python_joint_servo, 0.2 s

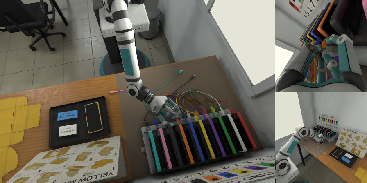R joints -4 47 93 -54 -55 -138, 807 213 916, 70 70 -14, -23 3 -97, 0, tips 0 -7 147, 33 -11 146, 3 1 149, -5 9 148, -10 -2 148. Torso joints 564. Base. Camera 921 6 1599, -39 5 -92, 18 98 -2
arm.servo_j([-0.061, 0.828, 1.628, -0.939, -0.956, -2.411])
arm.gripper.move(0.000)
arm.move_thumb(0.000, -0.007, 0.147)
arm.move_index(0.033, -0.011, 0.146)
arm.move_middle(0.003, 0.001, 0.149)
arm.move_ring(-0.005, 0.009, 0.148)
arm.move_little(-0.010, -0.002, 0.148)
torso.move(0.564)
base.move(0.000, 0.000, 0.000)

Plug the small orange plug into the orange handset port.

arm.servo_j([-0.052, 0.829, 1.600, -1.004, -0.941, -2.344])
arm.move_thumb(0.000, 0.002, 0.141)
arm.move_index(0.025, -0.008, 0.143)
arm.move_middle(-0.008, -0.011, 0.140)
arm.move_ring(0.005, -0.006, 0.139)
arm.move_little(0.006, 0.002, 0.138)
